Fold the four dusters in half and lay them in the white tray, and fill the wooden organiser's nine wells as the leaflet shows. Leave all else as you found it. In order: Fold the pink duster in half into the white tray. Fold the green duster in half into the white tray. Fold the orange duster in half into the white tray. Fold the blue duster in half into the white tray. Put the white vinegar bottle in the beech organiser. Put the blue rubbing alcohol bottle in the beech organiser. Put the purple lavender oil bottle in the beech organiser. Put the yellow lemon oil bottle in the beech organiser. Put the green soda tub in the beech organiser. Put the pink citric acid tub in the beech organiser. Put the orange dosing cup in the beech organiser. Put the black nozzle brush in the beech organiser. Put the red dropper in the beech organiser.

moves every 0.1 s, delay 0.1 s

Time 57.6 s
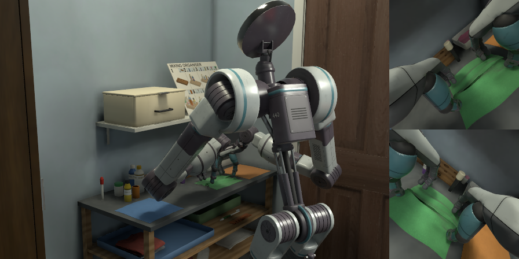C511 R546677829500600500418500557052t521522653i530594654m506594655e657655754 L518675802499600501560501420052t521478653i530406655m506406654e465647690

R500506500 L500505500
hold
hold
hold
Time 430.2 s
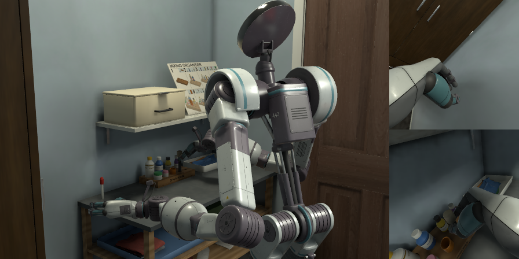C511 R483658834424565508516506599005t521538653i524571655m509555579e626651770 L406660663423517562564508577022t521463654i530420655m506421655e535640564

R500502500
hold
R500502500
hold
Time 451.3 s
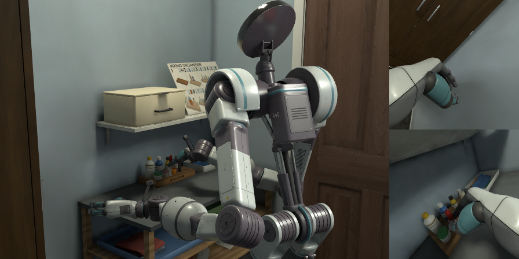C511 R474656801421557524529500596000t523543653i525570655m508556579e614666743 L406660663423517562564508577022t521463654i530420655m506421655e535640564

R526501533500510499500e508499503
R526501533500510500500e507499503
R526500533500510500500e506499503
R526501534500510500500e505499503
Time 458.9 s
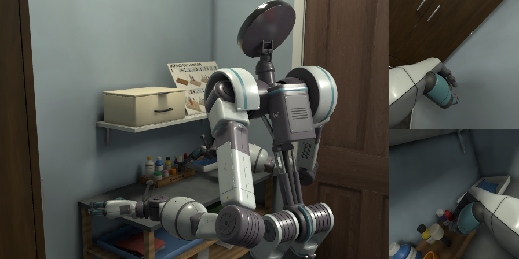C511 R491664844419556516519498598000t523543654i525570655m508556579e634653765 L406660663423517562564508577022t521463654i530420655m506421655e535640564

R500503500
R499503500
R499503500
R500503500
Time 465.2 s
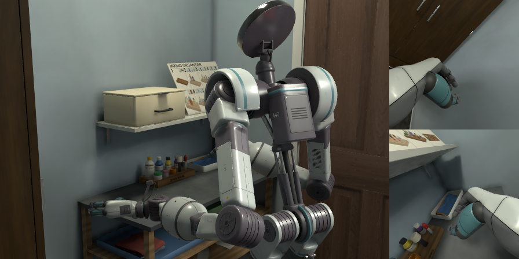C511 R526648819432557546556500583014t522534653i523582655m509555593e647664740 L406660663423517562564508577022t521463654i530420655m506421655e535640564

R500500499
R499500499
R499500499
hold
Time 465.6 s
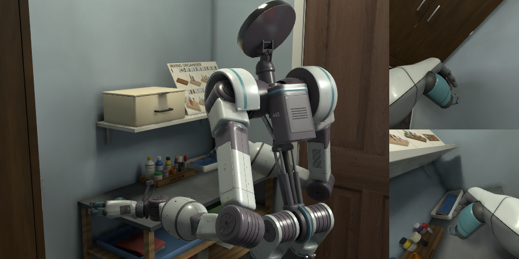C511 R526648818432557546556500583014t522534653i523582655m509555593e647664740 L406660663423517562564508577022t521463654i530420655m506421655e535640564

hold
R503500498t500496500i499504500 L501499499t500502500i500498500m500497500e506502503
R505500497t500492500i499507500 L503498498t500506500i500495500m500494500e512503505
R506500496t500490500i499510500 L504498497t500509500i500492500m500491500e511502503
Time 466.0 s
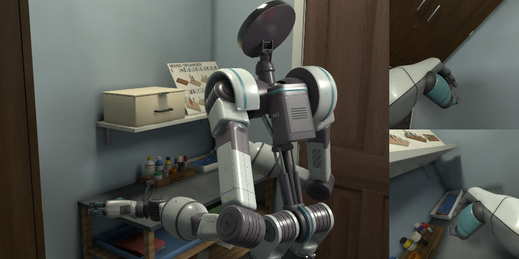C511 R526648818432557546556500583017t522532653i523584655m509555593e647664740 L406660663423517562564508577025t521464654i530419655m506419655e536640564

R506500496t500489500i499511500 L503498497t500511500i500490500m500490500
R506500496t500489500i499511500 L502498497t500511500i500489500m500489500
R505499497t500489500i499511500 L502497498t500511500i500489500m500489500
R505501496t500489500i500511500 L503499498t500511500i500489500m500489500
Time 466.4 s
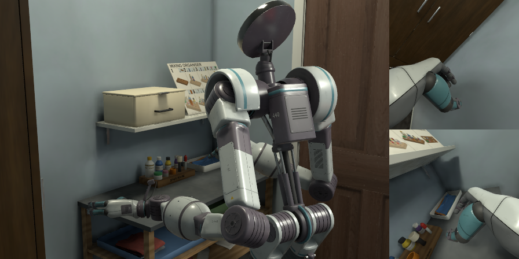C511 R529648816432557546556500583037t521519653i522598655m509555593e650664739 L407659662423517562564508577051t521477654i530406655m506406655e540640565

R506501496t500489500i500511500 L504499498t500511500i500489500m500490500
R506500496t500489500i500510500 L504498497t500511500i500489500m500490500
R506500496t500489500i500510500 L503498497t500511500i500490500m500489500
R506500496t500489500i500510500 L503498497t500511500i500490500m500489500
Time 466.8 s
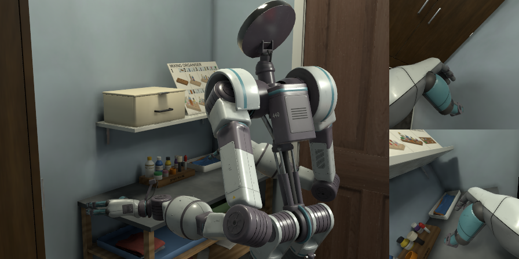C511 R531648814432557546556500583058t521505653i521612655m509555593e652664737 L409658661423517562564508577079t521491654i530392655m506393655e541640564

R505500497t500490500i500509500 L503498498t500511500i500490500m500489500
R503500498 Lt500511500i500490500m500490500
Ri500502500e503498501
Lm500497499
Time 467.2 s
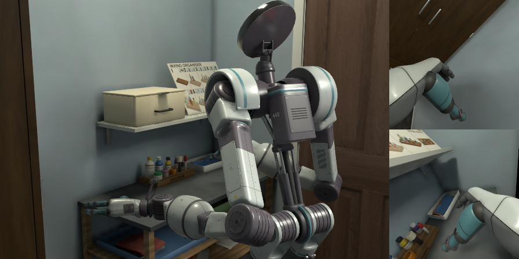C511 R533648813432557546556500583076t521493653i521623655m509555593e654664736 L410657660423517562564508577108t521506654i530378655m505379655e543639563

hold
hold
hold
L500499499
hold
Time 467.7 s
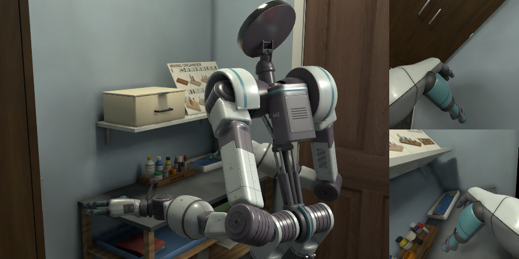C511 R533648813432557546556500583076t521493653i521623655m509555593e655663736 L409658660423517562564508577110t521508654i530377655m505377654e543639563

hold
L501500500
hold
hold
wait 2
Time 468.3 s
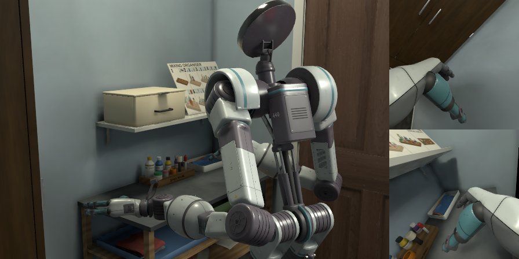C511 R533648813432557546556500583076t521493653i521623655m509555593e655663736 L410657660423517562564508577110t521507654i530377655m505377654e543638563

hold
hold
hold
hold
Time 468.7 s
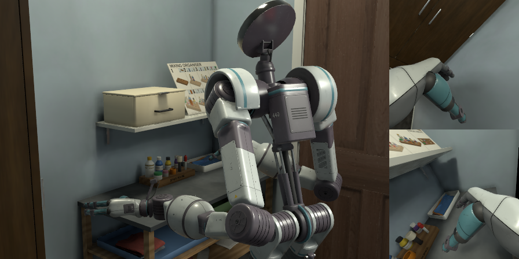C511 R533648813432557546556500583076t521493653i521623655m509555593e655663736 L410657660423517562564508577110t521507654i530377655m505377654e543638563

hold
hold
hold
hold
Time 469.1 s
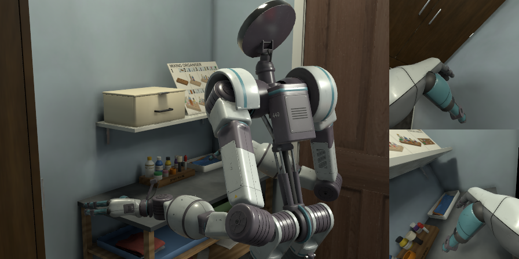C511 R533648813432557546556500583076t521493653i521623655m509555593e655663736 L410657660423517562564508577110t521507654i530377655m505377654e543638563

done
